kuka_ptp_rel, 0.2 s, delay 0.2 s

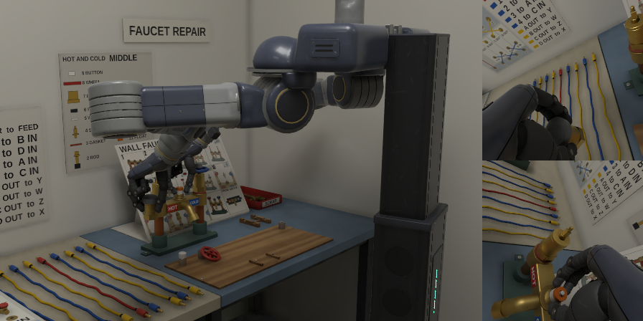R joints 40 81 -98 90 73 -45 13, 543 -81 979, 0 0 -100, 74 68 0, 17, tips 15 28 124, 24 62 125, 6 59 124, -10 43 56, -22 42 51. L joints 49 89 -104 122 44 -75 90, 444 161 1006, 0 0 -100, -99 -13 0, 22, tips 15 -27 125, 24 -64 125, 6 -65 125, -10 -43 56, -22 -42 51. Torso joints 650. Base. Camera -394 1158 1380, 50 -84 -20, -86 -51 0

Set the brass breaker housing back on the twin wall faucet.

R: PTP_REL {A1 0.29, A2 2.74, A3 1.43, A4 1.13, A5 2.57, A6 -1.48, A7 0.25}
R: GRIP(30.6)
R: SET_ring({ring_x 1.1, ring_y -2.2, ring_z 2.0})
R: SET_little({little_x 0.1, little_y 0.1, little_z 3.3})
L: GRIP(7.2)
